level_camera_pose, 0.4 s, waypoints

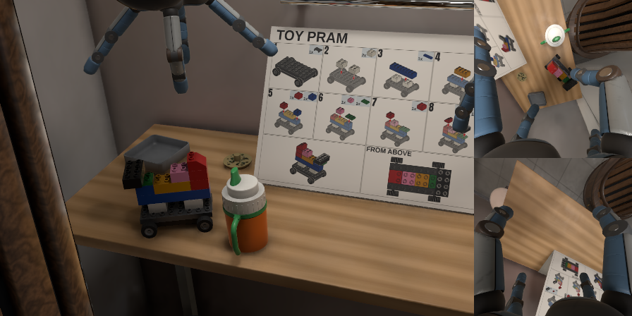R 365 495 880, 0 100 0, -78 0 62, 195, tips 0 -110 179, 109 0 179, 0 109 179, -109 0 179. L -132 422 1084, 0 100 0, 3 0 -100, 100, tips 0 60 179, 144 0 159, 0 -59 179, -145 0 158. Base. Camera 716, -5 48 88, 99 10 0
R591624470500600500422500562195t500500500i500500500m500500500r500500500 L467606521500600500503500400100t500500500i500500500m500500500r500500500 B500500500

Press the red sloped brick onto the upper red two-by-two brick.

L467602521500600500503500400100i502500498m500499500
